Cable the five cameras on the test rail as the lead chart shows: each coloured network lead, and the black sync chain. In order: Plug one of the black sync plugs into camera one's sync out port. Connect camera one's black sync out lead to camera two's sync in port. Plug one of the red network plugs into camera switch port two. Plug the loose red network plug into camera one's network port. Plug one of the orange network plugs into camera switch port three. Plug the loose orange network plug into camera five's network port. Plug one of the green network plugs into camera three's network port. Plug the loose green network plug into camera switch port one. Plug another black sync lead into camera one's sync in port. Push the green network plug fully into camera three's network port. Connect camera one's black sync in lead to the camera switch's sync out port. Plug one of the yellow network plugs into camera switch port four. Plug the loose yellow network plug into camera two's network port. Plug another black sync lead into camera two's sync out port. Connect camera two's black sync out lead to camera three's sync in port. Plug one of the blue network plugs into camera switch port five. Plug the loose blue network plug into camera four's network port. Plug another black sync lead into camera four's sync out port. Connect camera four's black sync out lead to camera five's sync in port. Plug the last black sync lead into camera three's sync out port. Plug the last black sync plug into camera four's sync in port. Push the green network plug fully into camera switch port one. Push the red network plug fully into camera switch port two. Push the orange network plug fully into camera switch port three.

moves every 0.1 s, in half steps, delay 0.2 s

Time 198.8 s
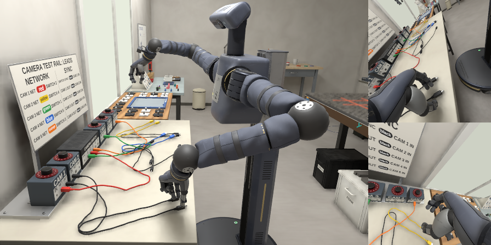C519 R438560621496600494414500552034t515522624i523571625m506571625r490540566l479539559e516523670 L498624437506600503542500409034t515478624i523429625m507429625r490460566l479461560e575547403

L499514503500498500500t500495500i500505500m500505500
L499528507e486486494
L500532504500498500500t500495500i500505500m500505500e478484494
L499528503i500501500e481486494
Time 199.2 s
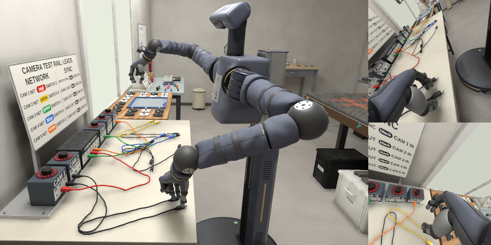C519 R438560621496600494414500552034t515522624i523571625m506571625r490540566l479539559e516523670 L498626437506600503543500410030t515476624i524431625m507431625r490460566l479461560e574547403

L500520500t501488497i499506499m499506498r500499498l500500498
L500512500t500498500i500502500m500502500r500499500l500500499
Lt501490497i500506498m500505498r500500498l500499498
L500502500t500505501i501498500m500498501r500500501l500500501
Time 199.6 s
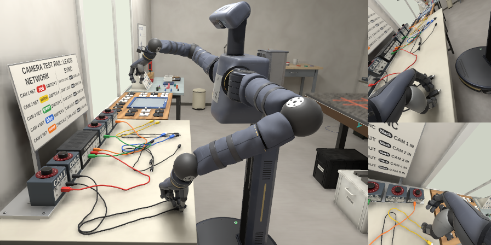C519 R438560621496600494414500552034t515522624i523571625m506571625r490540566l479539559e516522670 L498631438506600503544500410016t515468623i523436625m506437624r490460565l479461559e570544402

Lt500504501m500497501
Lt499506502i500497501m500495502
Lt499499501i500502501m500501502
Lt500497501
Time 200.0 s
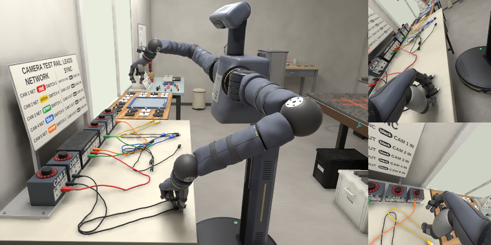C519 R438560621496600494414500552034t515522624i523571625m506571625r490540566l479539559e516523670 L498631438506600503544500410017t515469624i524436625m506438624r490459565l478461559e569544402

Lt500496500i500504500m500503501
Lt500495500i500505500m500504500
Lt501487496i499507498m500506498r500500499l501500499
Lt503475490i498512496m499511495r500500497l501500497
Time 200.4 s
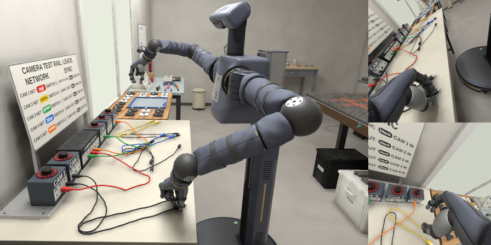C519 R438560621496600494414500552034t515522624i523571625m506571625r490540566l479539559e516523670 L498631438506600503544500410012t515467624i524439625m506440625r490459566l478461560e570544402

L502500499t503474488i498512495m499512494
L502482499t502477490r500500497
L502458499500504500500t502479491m500511495r500500497l501499497
L500440500500520500500t502480492
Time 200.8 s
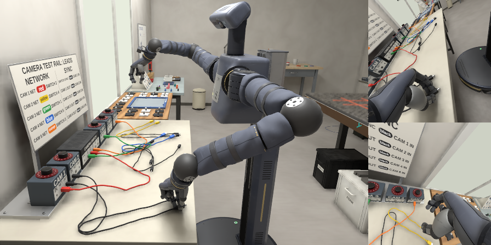C519 R438560621496600494414500552034t515522624i523571625m506571625r490540566l479539559e516523670 L498631438506600503544500410007t516463623i524441625m506441624r490460563l479461557e570544402

L498434501500536500500i498511496m500510496r500500497
L488436502502550499500t502481493i498510497r500499497l500500498
L479440502502556499500t502482493i498509497m499509496l500500498
L470446503499560498500t501484494r500499497l500500498
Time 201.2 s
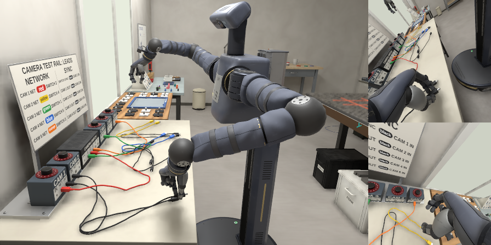C519 R438560621496600494414500552034t515522624i523571625m506571625r490540566l479539559e516523670 L498618438506600502526500404007t515463624i524441625m507441625r490460560l479460554e572544403

L465450503499560498500t501485495i498508497m499508497l500499498
L461456503500560500500r500499498
L460462501500560500500t501486495
L458470502499562498500i499507498m500507497r499499499l500499499
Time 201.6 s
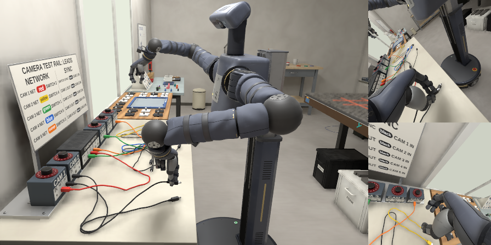C519 R438560621496600494414500552034t515522624i523571625m506571625r490540566l479539559e516523670 L491607438506600499482500402008t515464624i523441625m506442625r490459557l479460552e557542401

L454476504499562498500t501486495m500506497r499499499e402480516
L452482503500562500500e407480521
L452486503500562500500t501487496e410482526
L454490502500562500500t501488496i499506497
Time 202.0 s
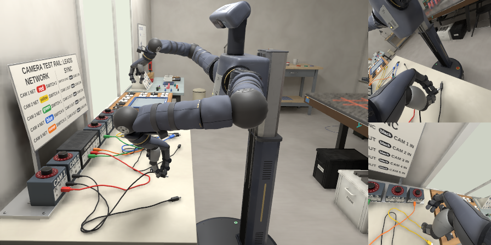C519 R438560621496600494414500552034t515522624i523571625m506571625r490540566l479539559e516522670 L482601438505600496440500420008t515464624i523441625m507441625r490457556l478458551e537539402

L453490501498562501500
L454494502498562501500
L452496503498562501500t501486495i499507498
L452498503500562500500t501484494m499508496e435478540
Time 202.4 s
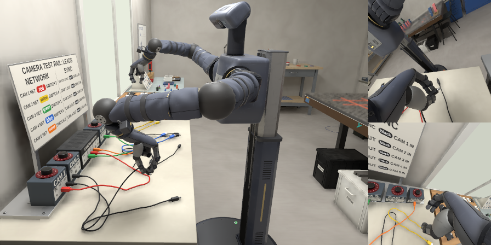C519 R438560621496600494414500552034t515522624i523571625m506571625r490540566l479539559e516523670 L471598438503600494411500455008t515464624i523441625m507442625r490457556l478458551e520536408

L454500502500562500500t501483493i499508497e443462542
L454500502498562501500t501483494e449466541
L453500501498562501500t501484494e458482536
L451500502500564500500t501483494i498509497e465488532
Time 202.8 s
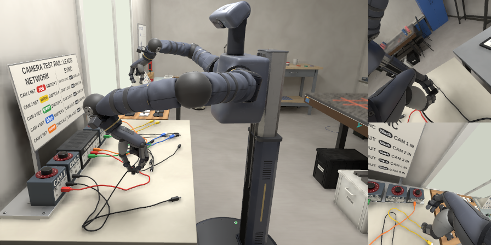C519 R438561621496600494414500552034t515522624i523571625m506571625r490540566l479539559e516522670 L461598439500600494400500500007t515464624i524441625m506442625r490457556l478458551e506532416

L453504501500564500500t502482493m500509496e469490530
L451506502499562503500t502481493
L451508502499562503500
L451510502500562500500t501482493m499509496
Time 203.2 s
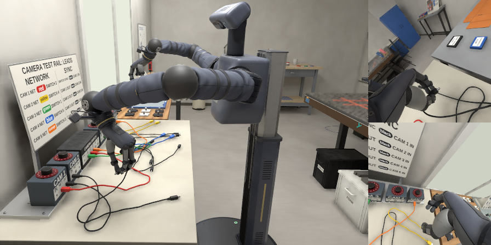C519 R438560621496600494414500552034t515522624i523571625m506571625r490540566l479539559e516523670 L450599439497600494411500546007t515464624i523441625m507442625r490457556l478458551e498529424

L449514502500562500500
L449522502501560502500
L451528502499560503500
L454534500498560501500
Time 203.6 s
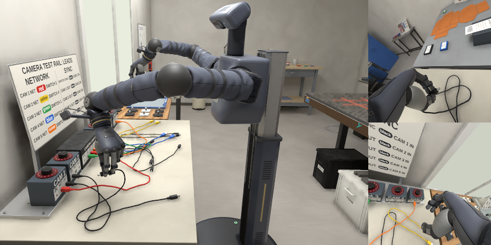C519 R438560621496600494414500552034t515522624i523571625m506571625r490540566l479539559e516523670 L439601439495600496441500581007t515464624i523441625m506442625r490457556l478458551e494528428

L457540500500558500500t501483494i499509497
L457544500501552502500
L460542501501544502500
L462538500501530502500
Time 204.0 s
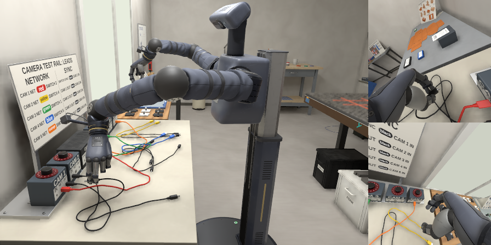C519 R438560621496600494414500552034t515522624i523571625m506571625r490540566l479539559e516523670 L429609439494600499480500598007t515464624i523441625m506442625r490457556l478458551e492530429

L463532499501518502500
L469520501t501484494i499508497m499508496
L476508502
L487502500
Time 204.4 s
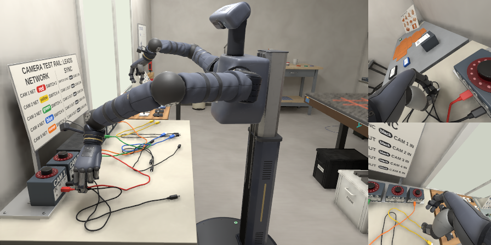C519 R438560621496600494414500552034t515522624i523571625m506571625r490540566l479539559e516523670 L421616439494600500501500600007t515464624i524441625m506442625r490457556l478458551e490534431

hold
hold
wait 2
L484512500489506506500
L467526502481512510500
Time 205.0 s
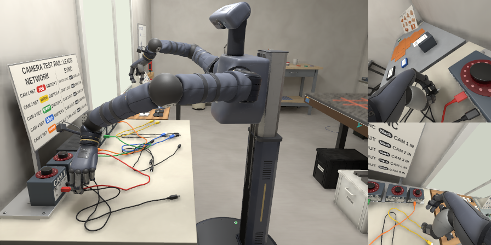C519 R438560621496600494414500552034t515522624i523571625m506571625r490540566l479539559e516523670 L418617440493600500500500600007t515464624i524441625m506442625r490457556l478458551e488536433

L461526503486508508500
L465518503
L470510500
L478506501
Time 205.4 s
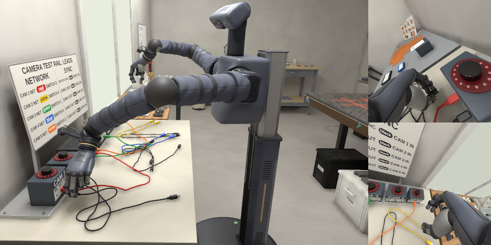C519 R438560621496600494414500552034t515522624i523571625m506571625r490540566l479539559e516523670 L412621439489599492506509599007t515464624i524441625m506442625r490457556l478458551e484539438

L482500501
L487500500
L490500499
L493500499
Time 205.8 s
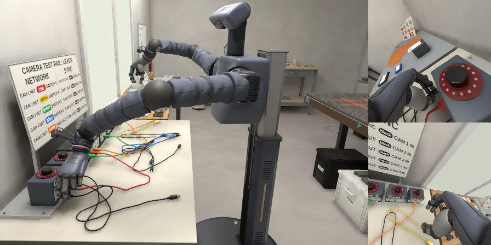C519 R438560621496600494414500552034t515522624i523571625m506571625r490540566l479539559e516523670 L407622440488599492505509599007t515464624i524441625m506442624r490457556l478458551e482541443

hold
Lt503482494m500509496
hold
hold
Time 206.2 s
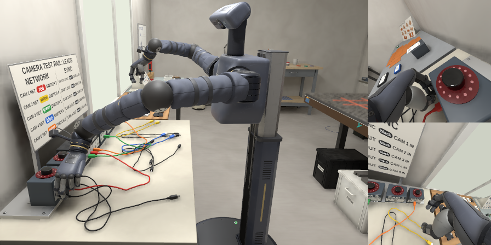C519 R438560621496600494414500552034t515522624i523571625m506571625r490540566l479539559e516523670 L406622439488599492505509599007t514464624i524442625m506442625r490457556l478458551e481542444

L492500502t504473488i497512495m499514493r500500501l500500501
L487500505500498500500t506465482i496516493m499517491
L486500508500494500500m499518490
L484500509t507465482i498517493r500499499
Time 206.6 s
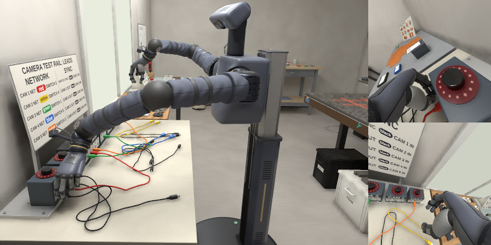C519 R438560621496600494414500552034t515522624i523571625m506571625r490540566l479539559e516523670 L405622439488599492505509599007t514464624i524442625m506442625r490457556l478458551e481542444

L481502508500496500500
L484502504500496500500t509465481i498518492m504517491l501500499
L482502505501498502500
L480502506501498502500
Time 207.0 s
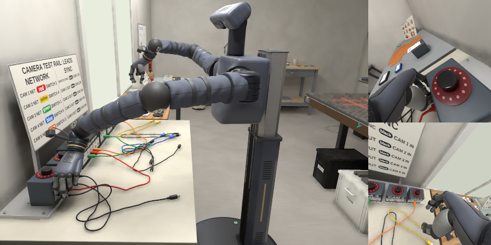C519 R438560621496600494414500552034t515522624i523571625m506571625r490540566l479539559e516523670 L403622440489599491501509600006t511463624i524442625m500443624r490457556l478458551e479544448

L481502503
L481502503t510465482m505516492
L481502503499502503500
hold
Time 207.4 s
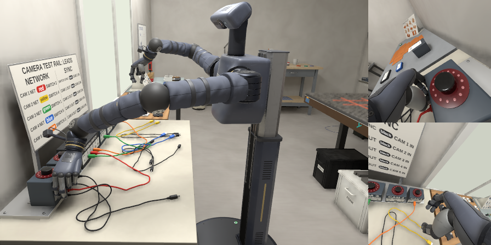C519 R438560621496600494414499552034t515522624i523571625m506571625r490540566l479539559e516523670 L403622441490599491499509600006t509463623i520441625m500442624r490457555l478458551e478545450

hold
Lm503518490
R494506497t500503500i500497500m500496500 L491502505t509473488i500515494m502515492
R486520478500504500500t500504500i500496500 L500502500t503491497i501505498m500505498
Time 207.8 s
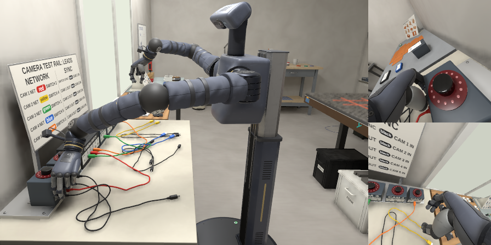C519 R438560621496600494414500552034t515522624i523571625m506571625r490540566l479539559e516523670 L402622440489599490499510600006t508462623i520441625m502441625r490457555l478458551e478546451

R476538456500508500500t500504500i500496500m500496500 L509500495t500501500i500499500m496500500
R470552436500520500500t500501500i500499500m501500500 L511496494t500502500i499498500m499498500
R470558428500534500500t501507499i500497500m500497499r500500499 L509488495t499503500i499497500m499497500
R472558422500542500500t500502500i500499500m500499500r500500501 L509478495t499503500i499496500m499496500
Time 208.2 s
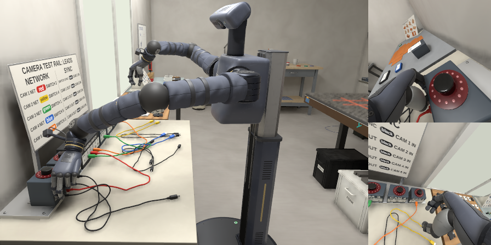C519 R436564617496600494416500554027t515525624i523567625m506567625r490540566l479539559e511521668 L402622440488599491500509600008t509463623i521440625m504440625r490457555l478458551e478544449

R473556424500546500500t501507498i500497499m500496499r500500499e401476408 L509468495t503514500i501489500m500490500r500502504l500501504
R473556428500548500500t500499501i501500500m500500501r500500501 L520454498t505513501i502492501m502492500l500501503
R474554430500550500500t500505499i500497499m500498499r500500499 L537444501502502499500t505509501i503494501m503494500r500502507l501502506
R475554432500550500500t501510498i499495499m500496499r500500497l500500497 L556434502502510499500t503503501i503499500m503498500l500501503
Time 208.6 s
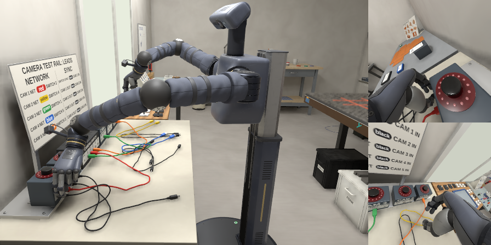C519 R429577601495600496435500576021t515530624i523565625m506565625r490540566l479539559e491515651 L404618439488599491500509600019t509469623i520435625m502435625r490457556l478459551e480541446

R475554432500548500500t500498501i500501501m500501501r500501500l500500501 L569430501502520499500t502500500r500500503
R469554430498548501500m500502501r500500501l500500501 L571428500503530496500r500500502l500500502
R466556432498546501500 L562430501504538495500r500500502
R466560441500540500500 L554432503504544495500i500499500r500500502
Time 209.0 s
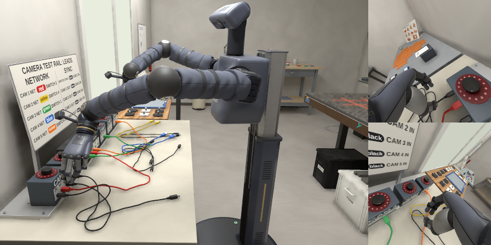C519 R423589586494600498467500594011t516536622i523562624m506562624r490540564l479539558e474519629 L415604440488599492507509599034t514478624i523429625m506429625r490459563l478460556e489529433

R469562455500532500500 L551434502504546495500r500500502l501500502
R480562476501520502500t500499500 L549434503504548495500
R493556492499508503500 L549434503504548495500r500501501
R500544500498502501500 L552432504502546495500
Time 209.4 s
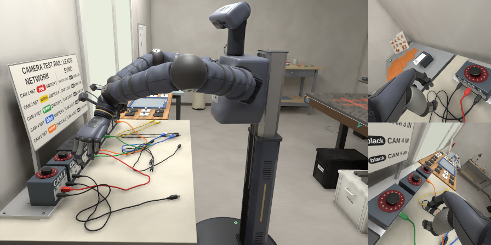C519 R416602573494600500497500600022t515529625i524565626m506565625r490540566l479539560e465530609 L427590440489599499537505593034t514478624i524429625m506429625r490459565l478460558e505521419

R501530502 L552430504502544495500
R501516502 L551432502503538496500
L550434500503532496500e565504477
L548438501501520497500
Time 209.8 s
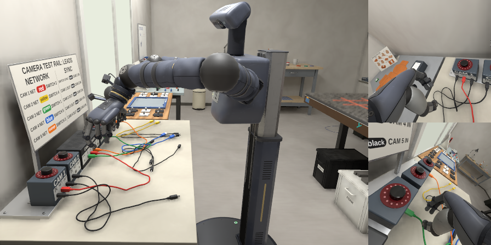C519 R415612572494600500501500600022t515528625i524565626m506565625r490540566l479539560e464536605 L438575441493600504567502574034t515478624i524429625m506429625r490460566l479460559e523520409

L543444504
L525468505
L505488502
hold
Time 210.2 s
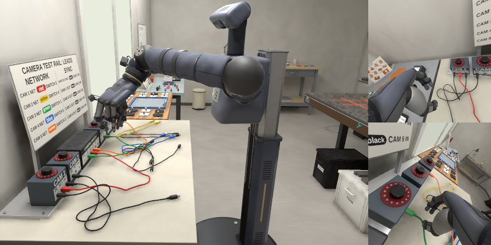C519 R415612572493600500501500600022t515528625i524565626m506565625r490540566l479539560e464536606 L449562442495600505578501563034t514478624i524429625m506429625r490460566l479460559e535521405

hold
R471508502t500501500i500499500m500499500
R446518504501500502500
R449528502
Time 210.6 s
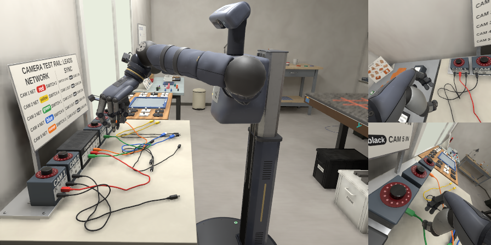C519 R415612572493600500501500600022t515528625i524565626m506565625r490540566l479539560e464536606 L449561442495600505578500563034t515478624i524429625m506429625r490460566l479460559e535521405

R468532499
R484530500
R494526501 L503500501
R498520501
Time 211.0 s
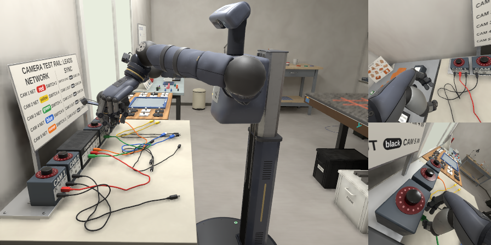C519 R406618572493600500501500600021t515529625i524565626m506565625r490540566l479539560e463542599 L449561442495600505578500563034t515478624i524429625m506429625r490460566l479460559e535521405

R498512501
R500506500
R500502500
hold
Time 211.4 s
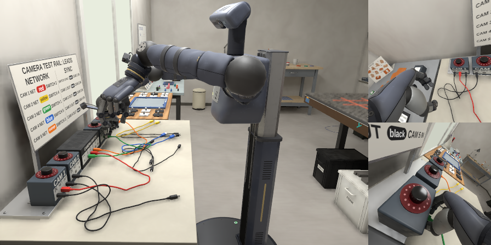C519 R405622572493600500501500600021t515529625i524565626m506565625r490540566l479539560e463545597 L449561442495600505578500563034t515478624i524429625m506429625r490460566l479460559e535521405

hold
Rt500505500i500495500m500496500
Rt500506500i500494500
Ri500494500m500495500
Rt500500499i500493499m500495500
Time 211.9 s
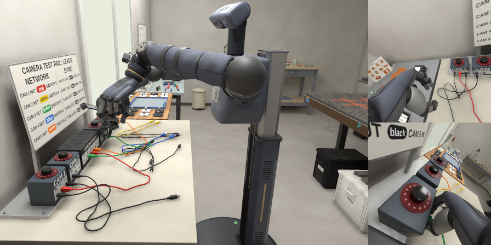C519 R405622572493600500501500600019t515530625i524564626m506564625r490540566l479539560e463545597 L449561442495600505578500563034t515478624i524429625m506429625r490460566l479460559e535521405

Ri500498499m500495500
Rt500509498i499495499m500498499
Rt502525492i498490496m500493496r500501498l500500498
Rt504538483i496483493m499487492r500500497
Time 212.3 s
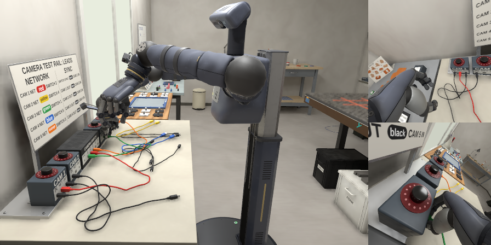C519 R405622572493600500501500600012t515531625i524558626m506558626r490540566l479539560e463545597 L449561442495600505578500563034t515478624i524429625m506429625r490460566l479460559e535521405

Rt505539480i496481491m499484491l501500497
Ri496480491m498483491r500500497
Rr500500497l501501497
hold
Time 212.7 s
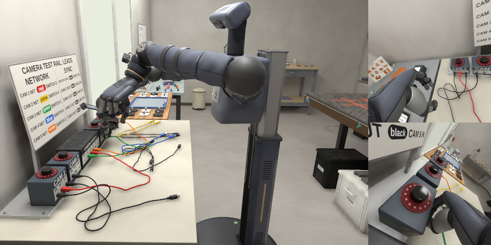C519 R405622572493600500501500600008t515535624i523558626m507559625r490540563l479539557e463545597 L449561442495600505577500563034t515478624i524429625m506429625r490460566l479460559e535521405

Rt504538480m504485492r500500497l500500498
Rt504539480l500500498
R496498500500500500500
R490498499m502484492r500501497l500501498
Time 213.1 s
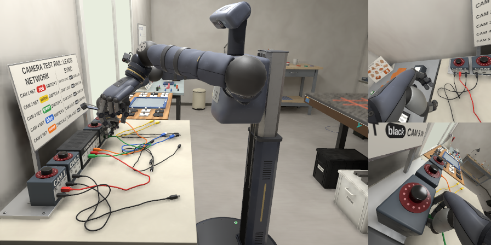C519 R405622573493600500501500600007t516535624i528557625m501556624r490540560l479540555e463545597 L450561442495600505578500563034t515478624i524429625m506429625r490460566l479460559e535521405

R485500497500502500500
R482500496
R479500495499500503500i491480491r499501499l500501499
R477502494499500503500
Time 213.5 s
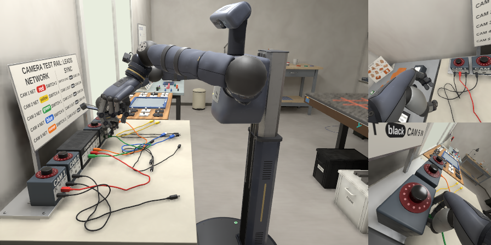C519 R405622572494600500503500600007t516535624i528557626m500556624r490541557l479541552e463546596 L450560442495600505578501563034t515478624i524429625m506429625r490460566l479460559e535521405

R472502495
R470502491r500502499
R469502489 L491506496
hold
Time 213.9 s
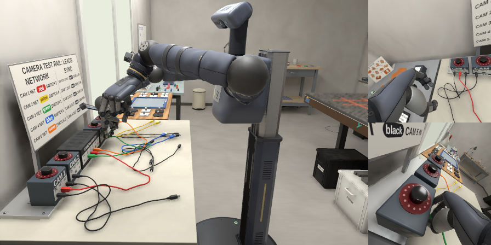C519 R405622572494600501505500600006t515535624i528556625m500556624r490542557l478542551e463547594 L451560442495600505578501563034t515478624i524429625m506429625r490460566l479460559e535521405

hold
hold
hold
hold
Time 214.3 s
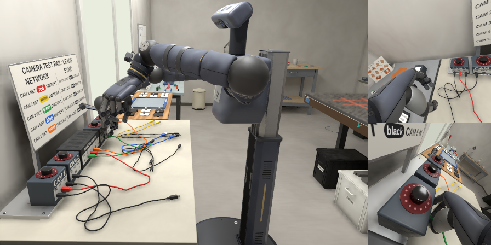C519 R405622572494600501506499600007t515535624i528557626m500556625r490543556l478542551e464547593 L451560442495600505578501563034t515478624i524429625m506429625r490460566l479460559e535521405

L487506498
R471504493 L487506500
hold
L487506498
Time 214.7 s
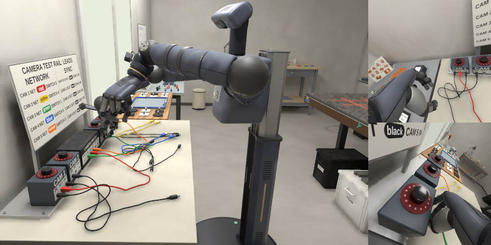C519 R405622572494600501506499600007t515535624i528557626m500556625r490543556l478542551e463547593 L451560442495600505578501563034t515478624i524429625m506429625r490460566l479460559e535521405

Ri492480491m505484491
R482502496t503531486i493485494m505487493r500499502l500500501
R491498500t501511496i495498498m505497498r500496504l500500503
R496494502t500495500i497506499m504506500r500498508l500499505
R496488502t499491500i499507499m502507500r500499505l500498504
